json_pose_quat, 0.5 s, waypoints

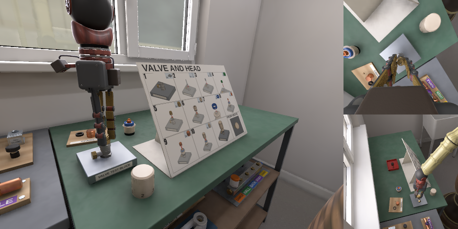R 553 -202 866, 0 0 -100, -52 86 0, 23. Base. Camera 241 48 1046, 42 -85 -31, -89 -45 4
{"arm": {"position": [0.553, -0.202, 0.866], "rotation": [0.001, 0.268, -0.963, -0.002], "gripper": 0.023}, "base": [0.000, 0.000, 0.000]}

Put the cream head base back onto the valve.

{"arm": {"position": [0.553, -0.202, 0.878], "rotation": [0.000, 0.266, -0.964, -0.002], "gripper": 0.032}}
